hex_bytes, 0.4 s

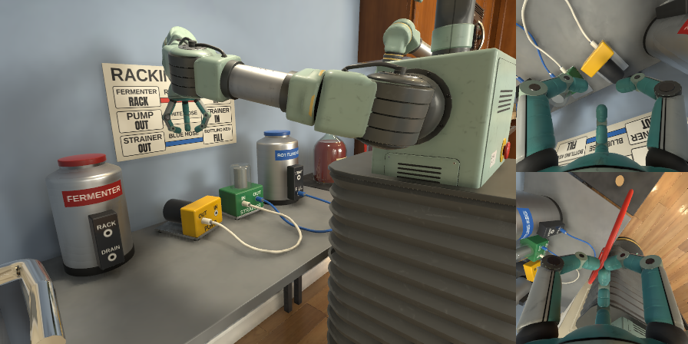R 422 43 1034, -15 98 15, 69 21 -69, 6, tips 0 -12 132, 10 6 132, -6 7 131. L -208 79 853, 0 100 0, -71 0 -70, 44, tips 0 30 133, 26 -15 133, -26 -15 133. Base. Camera 410, -1 24 97, 100 4 0

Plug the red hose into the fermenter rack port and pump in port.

7C27C570C85A7FF818FFF8008008007F07F57FA800800800800800800800800800AF7800800800800800800800800800800800800
